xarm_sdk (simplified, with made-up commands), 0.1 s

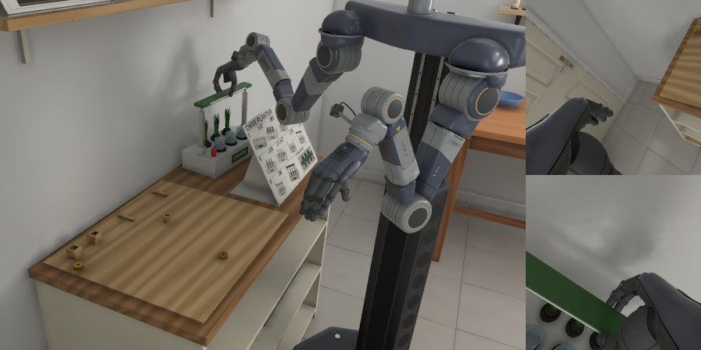R 120 -753 282, 5 -4 -100, 40 -91 6, 35, tips 15 22 124, 24 71 125, 7 71 125, -10 42 56, -22 42 51. L 429 146 325, 0 0 -100, -100 0 0, 96, tips 15 12 123, 21 -106 124, 4 -106 125, -13 -107 122, -28 -104 102. Base. Camera 1089 778 835, -54 -71 -45, -81 59 5
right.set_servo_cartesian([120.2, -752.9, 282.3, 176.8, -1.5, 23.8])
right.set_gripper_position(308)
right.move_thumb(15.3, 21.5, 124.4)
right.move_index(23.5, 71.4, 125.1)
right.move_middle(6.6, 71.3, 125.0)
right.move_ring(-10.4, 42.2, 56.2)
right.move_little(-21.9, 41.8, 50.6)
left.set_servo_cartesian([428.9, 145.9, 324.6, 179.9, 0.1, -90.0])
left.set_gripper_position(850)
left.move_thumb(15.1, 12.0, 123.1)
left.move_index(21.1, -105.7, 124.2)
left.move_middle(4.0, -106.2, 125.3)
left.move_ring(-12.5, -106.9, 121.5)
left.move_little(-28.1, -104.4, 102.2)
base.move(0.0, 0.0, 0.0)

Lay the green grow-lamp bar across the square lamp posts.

right.set_servo_cartesian([120.5, -753.0, 280.3, 177.2, -2.1, 23.8])
right.set_gripper_position(176)
right.move_thumb(16.1, 40.2, 119.6)
right.move_index(22.6, 61.8, 123.1)
right.move_middle(6.1, 62.6, 122.2)
right.move_ring(-10.6, 42.4, 56.1)
right.move_little(-21.5, 41.9, 50.5)
left.set_servo_cartesian([428.9, 145.8, 324.6, 179.9, 0.0, -90.0])
base.move(0.1, 0.0, 0.0)
